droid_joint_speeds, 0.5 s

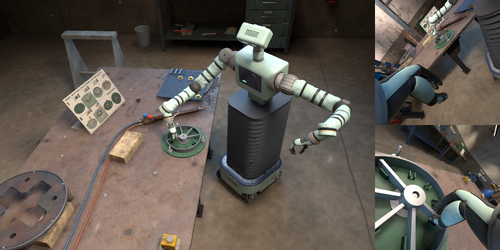R joints 52 25 -16 57 90 -87 -32, 612 -162 48, 1 1 -100, 38 92 2, 3, tips 12 32 104, 19 47 104, 4 48 104. L joints -33 74 51 102 145 -99 -26, 300 519 242, 0 0 -100, -64 77 0, 19, tips 13 -24 104, 18 -56 106, 3 -55 105. Torso joints 231. Base. Camera 1301 1001 1361, -42 -61 -67, -79 62 -7

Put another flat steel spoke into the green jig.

[0.00, -0.03, 0.00, -0.11, -0.03, 0.07, -0.11, 1.00, 0.000, -0.002, 0.001, -0.001, 0.003, 0.002, 0.001, -0.002, 0.000, 0.00, 0.01, -0.01, 0.00, 0.00, 0.00, 0.00, 0.76, 0.000, 0.000, 0.000, 0.000, 0.000, 0.000, 0.000, 0.000, 0.000, 0.000, 0.000, 0.000, 0.000]
